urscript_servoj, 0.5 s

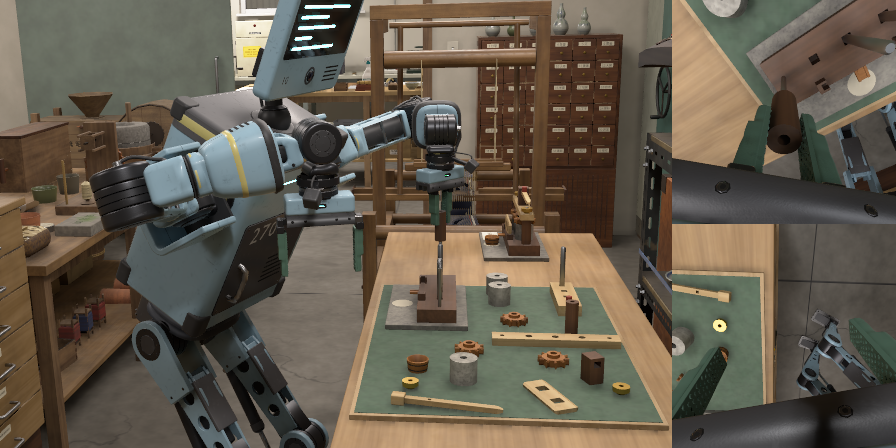R joints 145 67 -99 113 -73 101 -81, 430 -349 264, 0 1 -100, -79 -61 -1, 110. L joints 146 69 -107 132 104 -90 39, 371 296 196, 1 0 -100, -39 -92 0, 25. Torso joints 401. Base. Camera 1138 -1523 671, -49 84 -24, 87 49 -3
servoj([2.5370, 1.1763, -1.7220, 1.9740, -1.2740, 1.7688, -1.4089]) # right
rq_move(0) # right
servoj([2.5465, 1.2027, -1.8737, 2.3033, 1.8073, -1.5759, 0.6755]) # left
rq_move(198) # left
set_torso([0.401])
set_base([0.000, 0.000, 0.0000])

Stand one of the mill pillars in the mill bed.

servoj([2.3670, 1.2120, -1.9470, 2.3340, 1.5944, -1.4375, 0.7009]) # left
rq_move(255) # left
